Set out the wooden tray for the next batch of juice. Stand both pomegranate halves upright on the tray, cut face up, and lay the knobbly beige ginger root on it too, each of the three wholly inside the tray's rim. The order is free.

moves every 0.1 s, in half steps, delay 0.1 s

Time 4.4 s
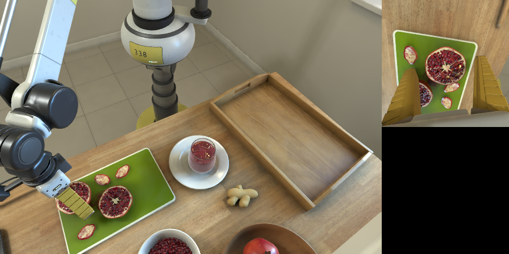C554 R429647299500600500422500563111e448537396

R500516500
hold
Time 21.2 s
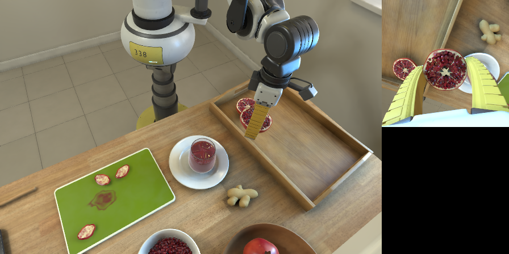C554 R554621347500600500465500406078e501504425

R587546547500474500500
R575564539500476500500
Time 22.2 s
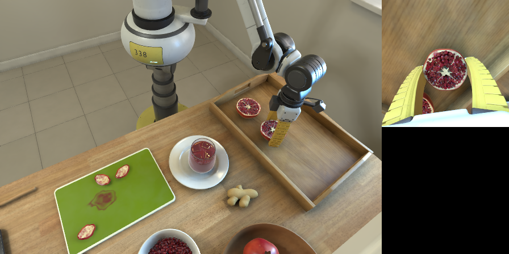C554 R576651358501600500487500401078e520523421

R500502500
hold
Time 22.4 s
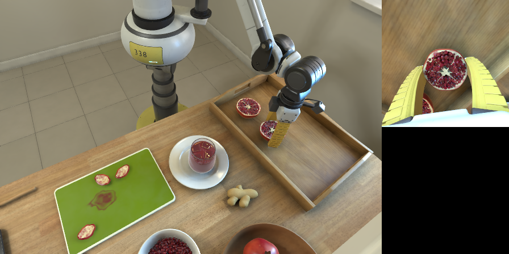C554 R576652358500600500487500401081e520523421

hold
hold
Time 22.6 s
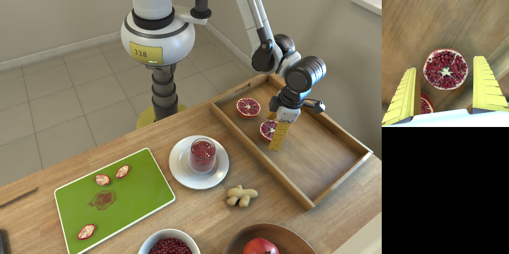C554 R576652358500600500487500401106e520523421

hold
hold
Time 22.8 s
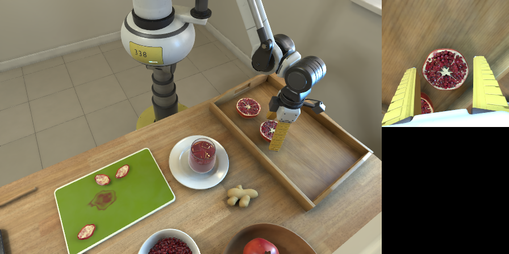C554 R576652358500600500487500401106e520523421

hold
hold
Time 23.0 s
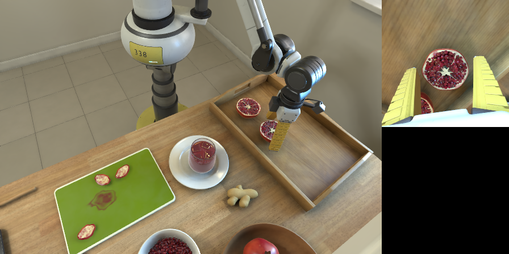C554 R576652358500600500487500401106e520523421

R498478499
R496456492
R481438470500498500500
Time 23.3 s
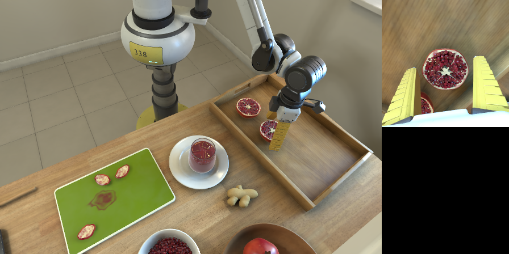C554 R576650358500600500487500401106e520522421

R468436447500496500486
R455446424
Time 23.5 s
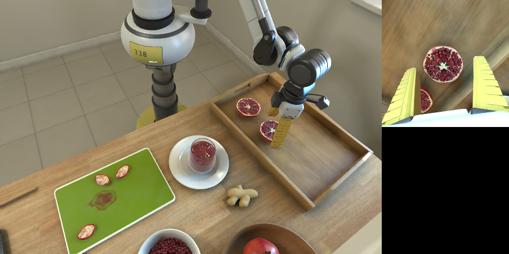C554 R574644356500600500488500401106e517519422

R449464410498496499500
R447482404498496499500
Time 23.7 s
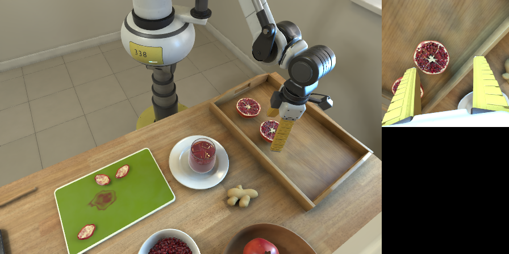C554 R570638349500600501489501401106e514518420

R443492399497496501500
R442500400497496501500
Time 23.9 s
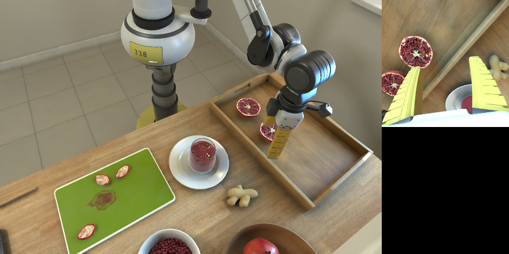C554 R563635336501600501491501400092e509521414

R442504403497496501500
R446512405498496499500
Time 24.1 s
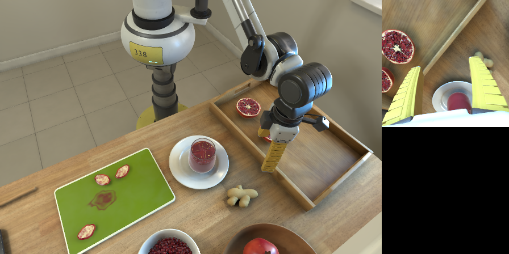C554 R558635329500600501492501400092e508523412

R449520408500496500500
R454534421499496502500
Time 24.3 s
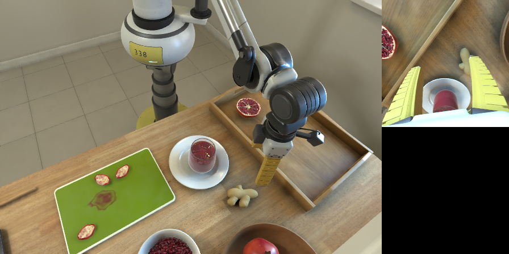C554 R553636319501600501493501400092e505529407

R465544438497496501500
R482544466
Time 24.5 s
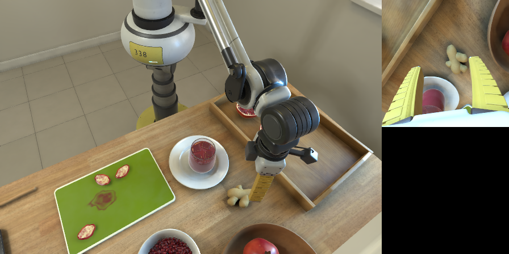C554 R548639310500600502495502400092e503537402

R493536486
R499520497
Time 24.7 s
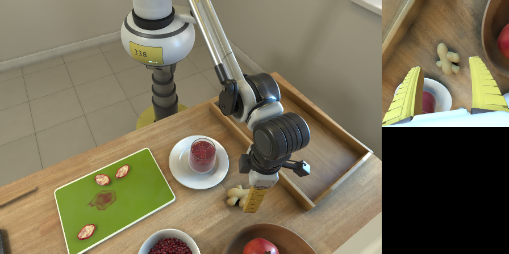C554 R545644306500600501496501400092e503543400

hold
hold
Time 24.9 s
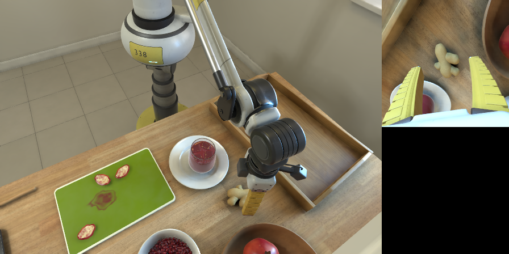C554 R545646305500600500496500400092e503544399

hold
hold
R496512499
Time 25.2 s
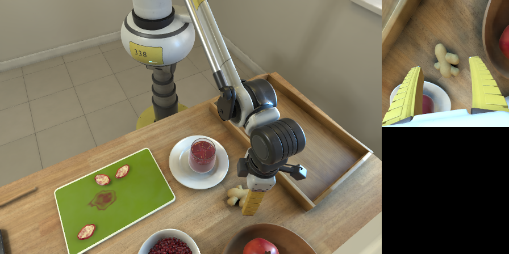C554 R545646305500600500496500400092e503544399

R491524499
R492536497
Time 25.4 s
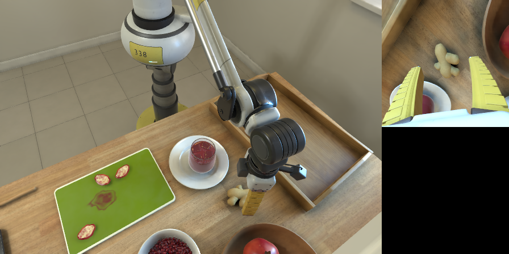C554 R545648305500600500496500400092e503545399

R497540498
R500534500
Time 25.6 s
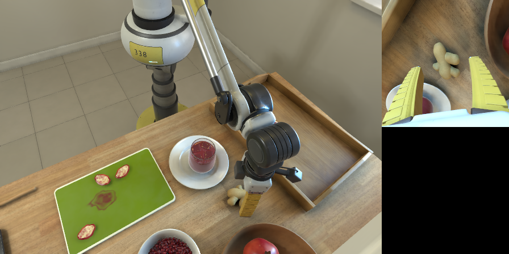C554 R544651305500600500496500400092e503546398

R500524500500500500460
R500514500
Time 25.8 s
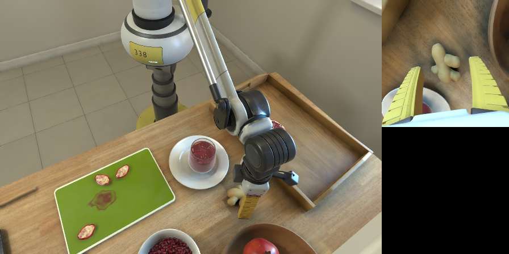C554 R544655305500600500496500400092e503549398

hold
hold
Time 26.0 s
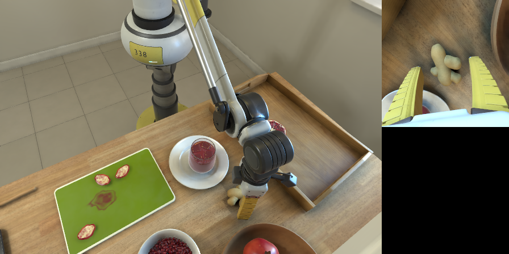C554 R544656305500600500496500400092e503550397

hold
hold
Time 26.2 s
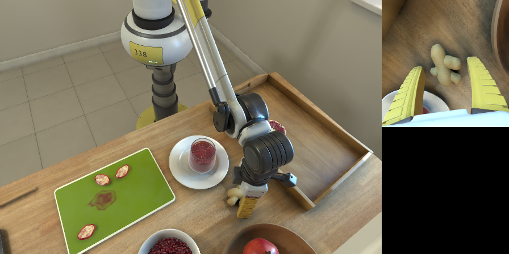C554 R544656305500600500496500400077e503550397

R500502500
hold
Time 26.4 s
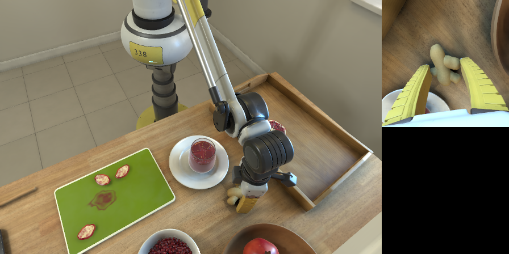C554 R544656305500600500496500400061e503550398

hold
hold
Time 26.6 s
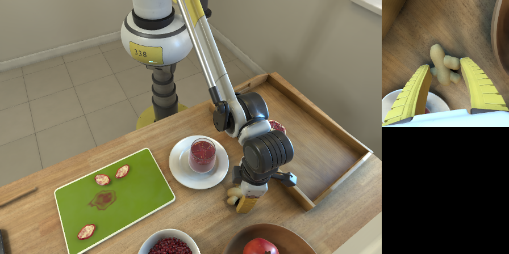C554 R544656305500600500496500400061e503550398

R500502500500500500490
hold
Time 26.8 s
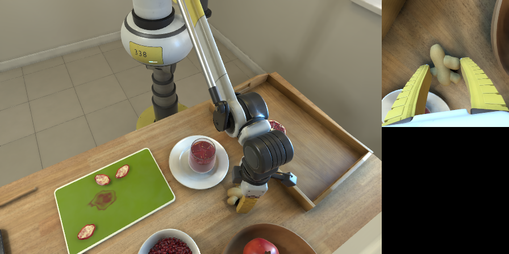C554 R544656305500600500496500400061e503550398

hold
R502480501
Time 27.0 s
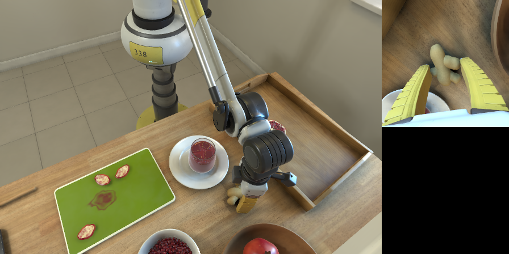C554 R544656305500600500496500400060e503550398

R505454503
R520426513502502501497
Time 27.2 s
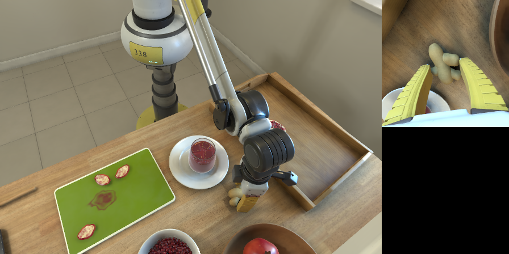C554 R544652305500600500496500400050e503546398

R538414526502504501500
R544432527500504500500
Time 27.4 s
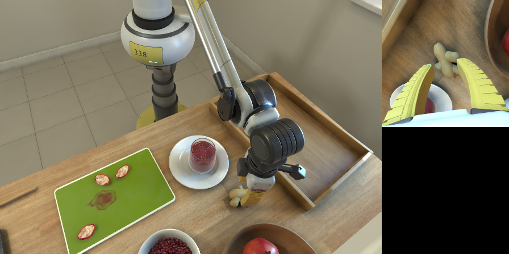C554 R546645307500600500495500400049e503544399

R526470515
R508496503
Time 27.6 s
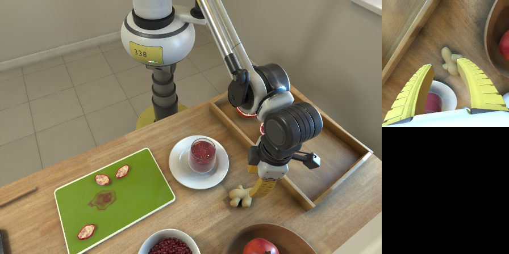C554 R551639310500600500494500400052e505538402

hold
R497504498500498500538
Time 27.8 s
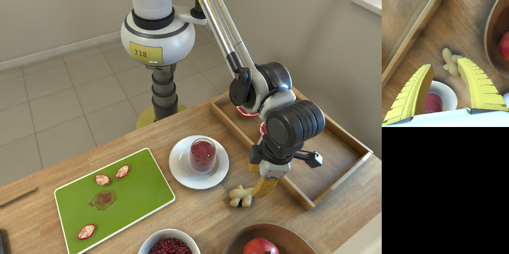C554 R551639310500600500494500400052e505538402

R488512492500496500500
R480528484500492500500
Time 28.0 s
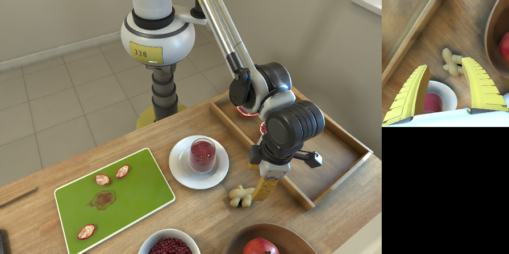C554 R550640309500600500495500400090e505539402

R474546478500488500500
R473558479500488500500
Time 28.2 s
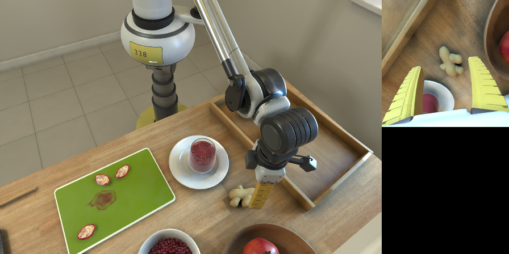C554 R548643308500600500498500400090e504540401

R481560485
R492552494
